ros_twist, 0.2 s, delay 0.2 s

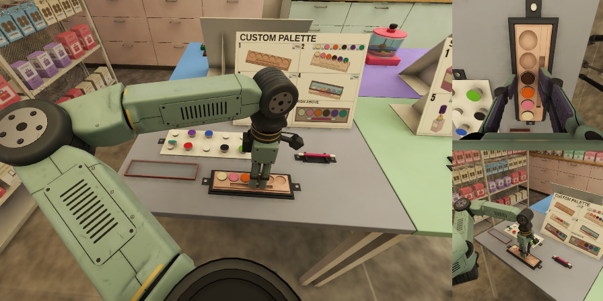R 563 -54 37, 0 0 -100, -100 0 0, 40. Camera 236 6 473, 68 5 -73, 7 -100 0

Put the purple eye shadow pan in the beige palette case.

twist: {linear: {x: 0.105, y: 0.128, z: 0.062}, angular: {x: 0.00, y: 0.00, z: 0.00}}
gripper: {position: 0.040}
